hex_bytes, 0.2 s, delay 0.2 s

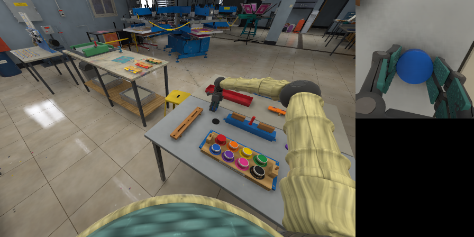R 310 662 834, -1 100 0, 58 0 81, 53. Base. Head -4 43. Camera 680, 0 69 73, 100 0 0

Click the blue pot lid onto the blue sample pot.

7A173970E8008008009D2800800800800800
